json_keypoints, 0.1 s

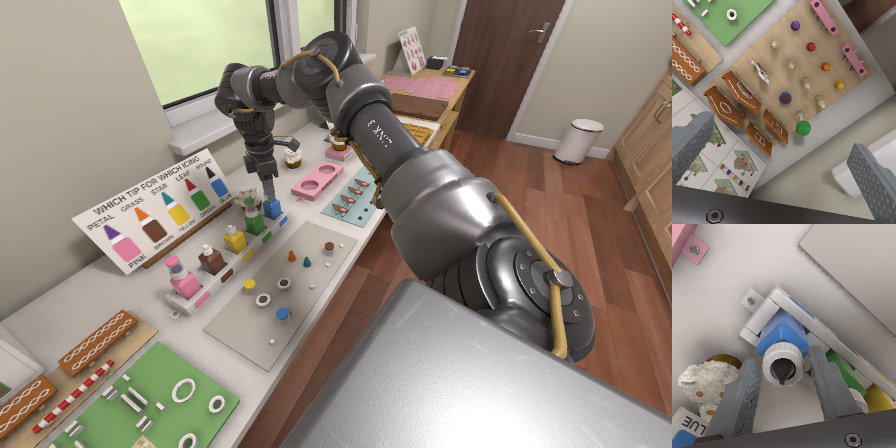R 635 -454 108, 0 0 -100, -88 47 0, 40. L 421 320 332, 0 0 -100, -72 69 1, 110. Base. Camera 101 -67 554, 45 -59 -67, -79 -61 0
{"right": {"points": [635.7, -454.5, 227.6, 661.9, -468.2, 107.5, 608.8, -440.1, 107.7]}, "left": {"points": [421.8, 319.8, 452.2, 374.2, 365.1, 332.6, 468.3, 275.4, 331.9]}, "base": [0.0, 0.0, 0.000]}

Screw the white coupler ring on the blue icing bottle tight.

{"right": {"points": [635.1, -453.6, 228.4, 665.4, -451.7, 108.5, 605.5, -456.5, 108.3]}, "left": {"points": [421.8, 320.4, 452.3, 374.2, 365.5, 332.6, 468.3, 275.9, 331.9]}}
